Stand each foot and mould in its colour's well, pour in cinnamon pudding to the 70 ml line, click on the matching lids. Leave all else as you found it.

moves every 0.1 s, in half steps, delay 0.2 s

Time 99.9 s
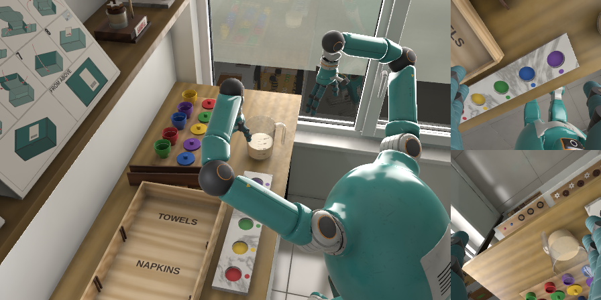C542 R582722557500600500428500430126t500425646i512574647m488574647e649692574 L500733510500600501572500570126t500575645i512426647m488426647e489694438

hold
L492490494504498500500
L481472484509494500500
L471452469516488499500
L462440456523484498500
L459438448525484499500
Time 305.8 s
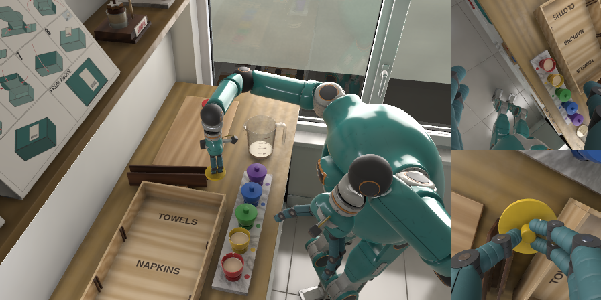C542 R485759509500600500525500403007t500488645i512512646m488512646e508715579 L537682379462592507437469571126t500575645i512426647m488426647e610682365

R524492400
R525490398
R525490398e491488403
R524492397
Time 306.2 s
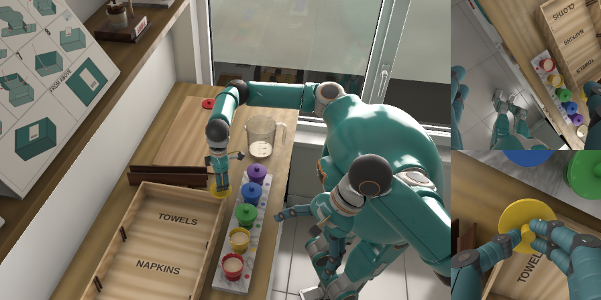C542 R491757487500600500525500403007t500488645i512512646m488512646e504715559 L537682379462592507437469571126t500575645i512426647m488426647e610682365

R524490397
R525492398
R524496400
R522504410
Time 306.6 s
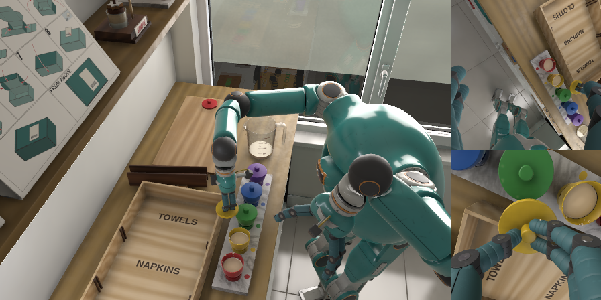C542 R496755464500600500525500403007t500488645i512512646m488512646e505713537 L537682379462592507437469571126t500575645i512426647m488426647e610682365

R516518434
R511524461
R505516482
hold
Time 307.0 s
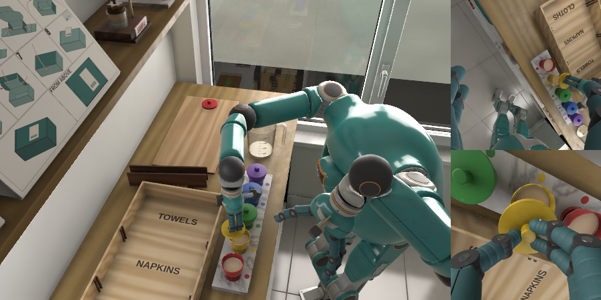C542 R500758448500600500525500403007t500488645i512512646m488512646e509713522 L537682379462592507437469571126t500575645i512426647m488426647e610682365

hold
R513508505502500501500
R523516507505500503500
R520520508
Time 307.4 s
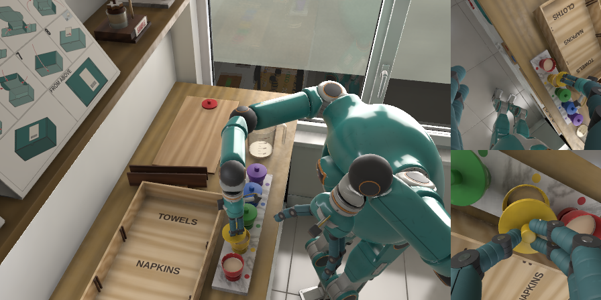C542 R502760449499600501525501403007t500488645i512512646m488512646e509714522 L537682379462592507437469571126t500575645i512426647m488426647e610682365

R513518505
R505518503e498504504
R502520501
R500518500
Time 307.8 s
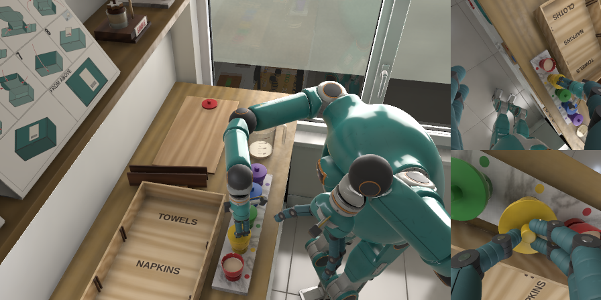C542 R504764450499600502525503403007t500488645i512512646m488512646e508716523 L537682379462592507437469571126t500575645i512426647m488426647e610682365

R500516500
R500510500
R500510500t500509496i500494499
hold
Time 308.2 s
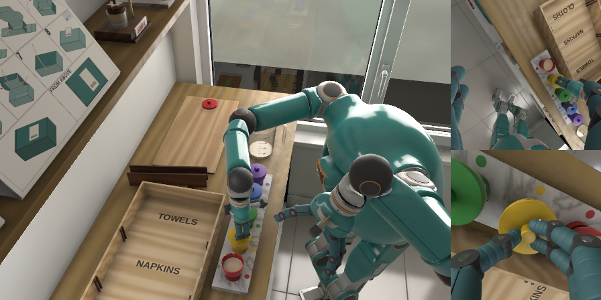C542 R504766450499600502525502403007t500488645i512511645m488512646e508717523 L537682379462592507437469571126t500575645i512426647m488426647e610682365

hold
R500508500t500507497i500496498m500494498
Rt500502499i500499499m500498499
Rt500499500i500501500m500501500
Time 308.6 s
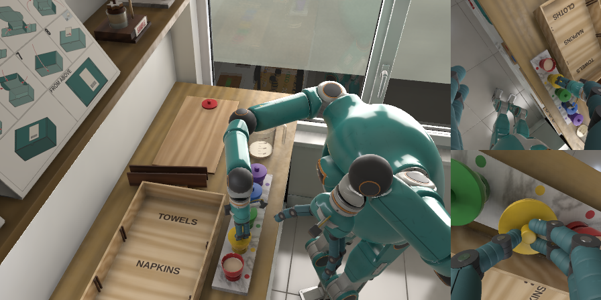C542 R504766450499600502525502403007t500488645i512511646m488512646e508717523 L537682379462592507437469571126t500575645i512426647m488426647e610682365

R500508500498500499500t500498500i500502500m500502500
R499506502496500498500t500497500i500504500m500504500
R497506501496500498500t500496500i500505500m500505500
R498508499t500489501i500511501m500511501
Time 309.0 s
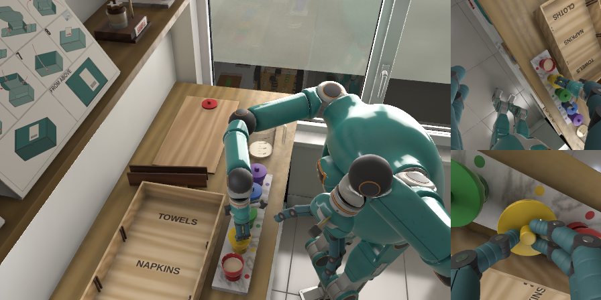C542 R504766450499600501525501403010t500486644i512513646m488514646e508718524 L537682379462592507437469571126t500575645i512426647m488426647e610682365

R500514500t500487501i500513501m500512501
R499522502t500487502i500513502m500512502
R499530502t500488502i500512502m500511502
Rt500488503i500511502m500511502
